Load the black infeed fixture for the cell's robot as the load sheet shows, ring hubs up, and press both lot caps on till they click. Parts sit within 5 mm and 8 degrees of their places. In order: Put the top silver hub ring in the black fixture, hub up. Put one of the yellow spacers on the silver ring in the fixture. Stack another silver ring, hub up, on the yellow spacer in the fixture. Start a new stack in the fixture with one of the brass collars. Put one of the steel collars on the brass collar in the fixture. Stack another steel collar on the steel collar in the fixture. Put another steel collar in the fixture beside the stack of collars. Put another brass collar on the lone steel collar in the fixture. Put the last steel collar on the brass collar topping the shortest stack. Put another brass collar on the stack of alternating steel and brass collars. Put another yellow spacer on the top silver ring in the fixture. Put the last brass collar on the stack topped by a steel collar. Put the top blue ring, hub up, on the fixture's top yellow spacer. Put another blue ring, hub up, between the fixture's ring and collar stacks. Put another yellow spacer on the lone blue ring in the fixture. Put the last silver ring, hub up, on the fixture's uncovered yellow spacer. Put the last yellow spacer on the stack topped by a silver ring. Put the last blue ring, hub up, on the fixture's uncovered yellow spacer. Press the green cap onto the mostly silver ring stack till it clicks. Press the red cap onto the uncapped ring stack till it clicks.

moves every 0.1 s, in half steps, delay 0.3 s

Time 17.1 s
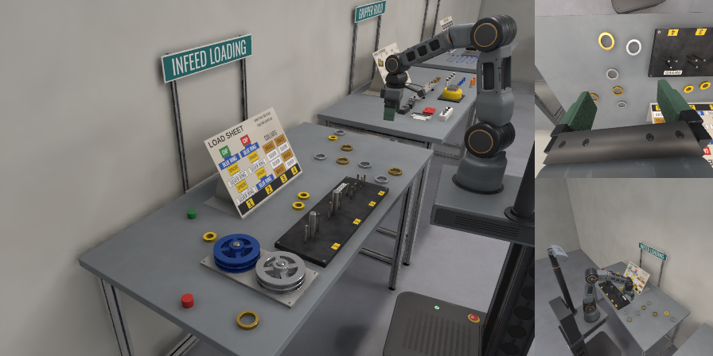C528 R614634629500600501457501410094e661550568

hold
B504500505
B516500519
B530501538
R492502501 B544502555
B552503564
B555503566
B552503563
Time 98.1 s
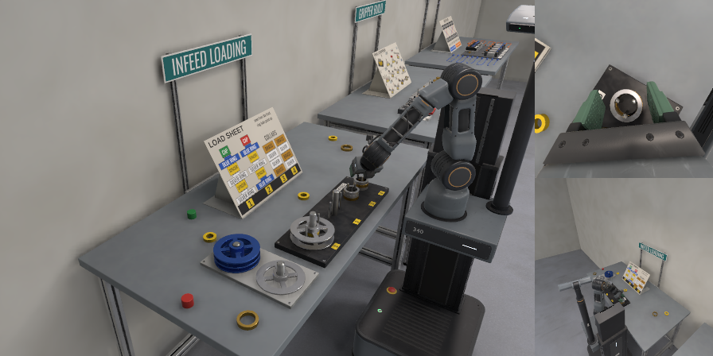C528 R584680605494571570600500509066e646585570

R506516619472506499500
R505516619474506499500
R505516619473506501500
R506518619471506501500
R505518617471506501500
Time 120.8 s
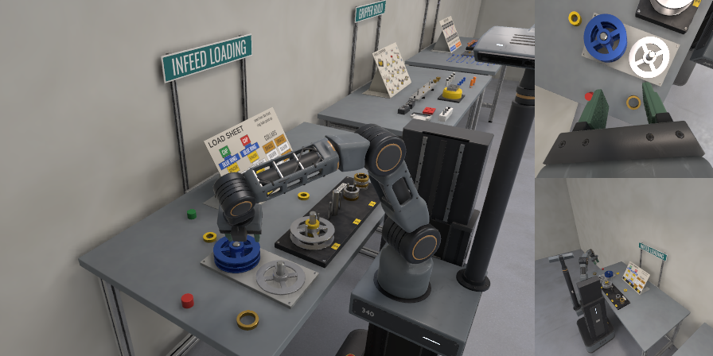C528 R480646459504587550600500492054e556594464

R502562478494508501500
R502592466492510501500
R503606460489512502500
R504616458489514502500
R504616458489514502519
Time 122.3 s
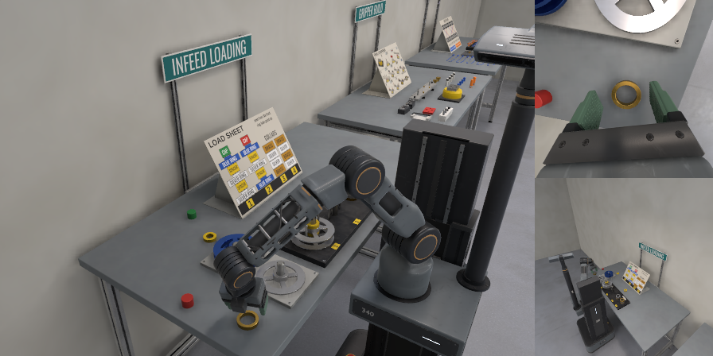C528 R481689443510593536597500475073e544603456

R502536500
R502546500
R502540500
R500526500
hold
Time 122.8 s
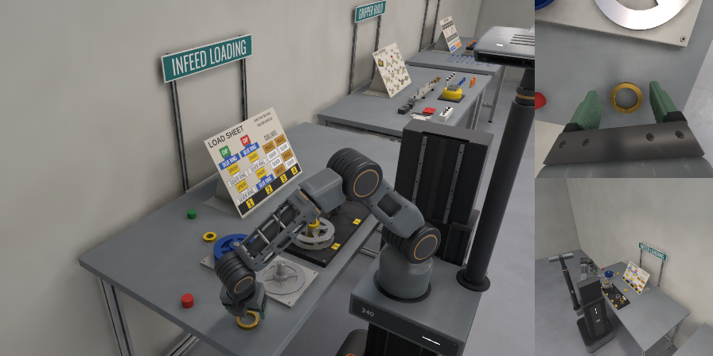C528 R481694443510593536597500475073e543604455

hold
R500498500500500500469
hold
hold
hold
hold
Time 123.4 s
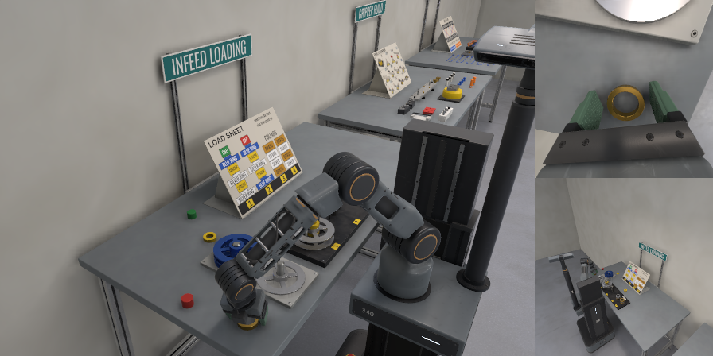C528 R481698443510593536597500475073e541606454

hold
hold
hold
R505470505
R515442517500502500500
R538430546500506500500
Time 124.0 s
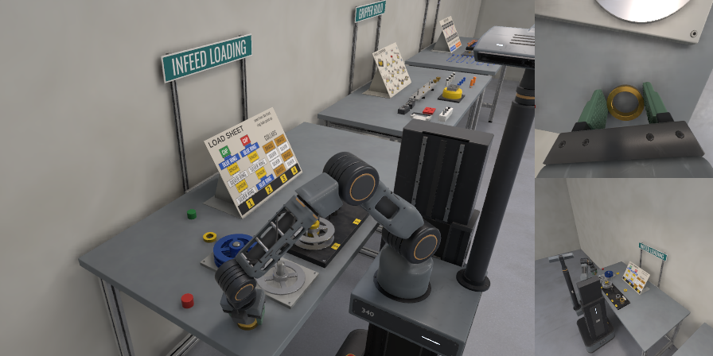C528 R481698443510593536597500475055e541606454

R563442575500510500500
R575450591500510500500
R580450596500512500500
R578452594500512498500
R578454594500510498500
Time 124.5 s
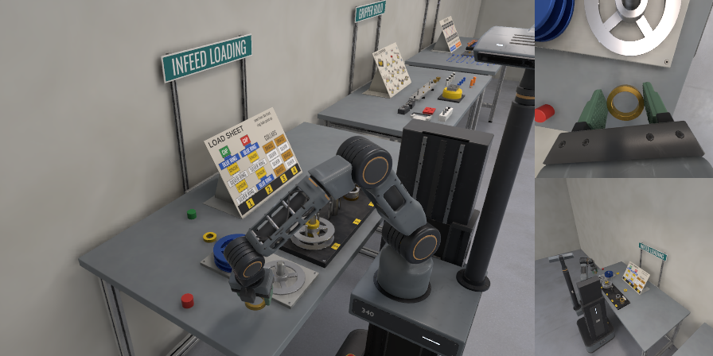C528 R489686452510593536596500471055e550597461

R580454594502510498500
R578454594502512500500
R578452596500512500500
R580452596500512498500
R580454596502510498500
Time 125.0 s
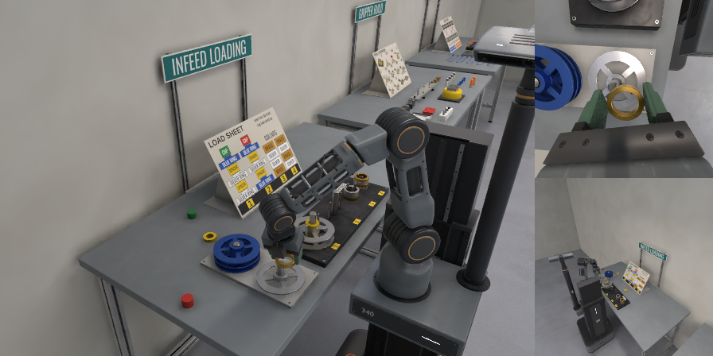C528 R509675476514593534593500462055e574587473

R580458596502512498500
R577464602500512500500
R574470605500512500500
R572480607502512498500
R569490610502512498500
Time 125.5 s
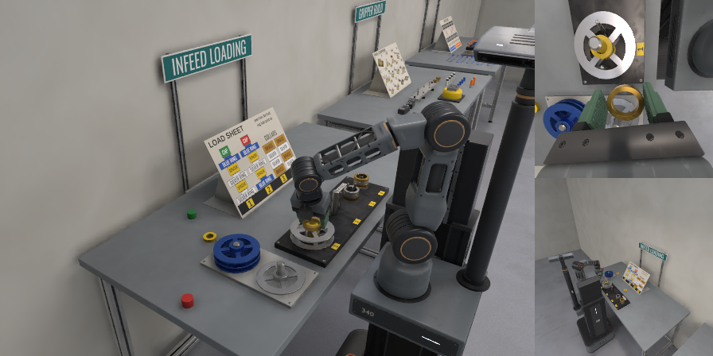C528 R530663501517593533588500453055e599585476

R566500614502510498500
R564508616502510498500
R560518617502512498500
R556526618502512500500
R552534617502510500500
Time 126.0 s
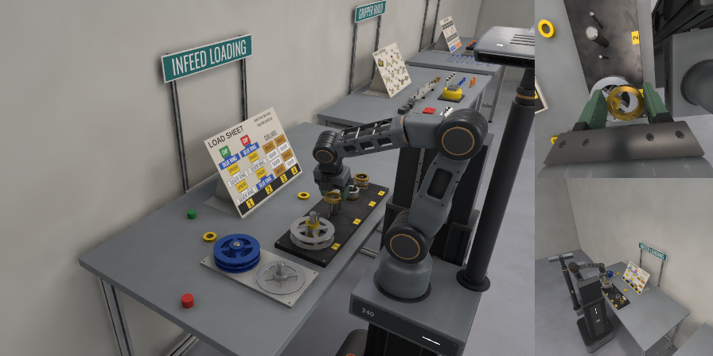C528 R549659528520593530583500444055e603587467

R550538617502510500500
R548540617502512498500
R546540614502512498500
R540536601502508500500
R535530584502506500500
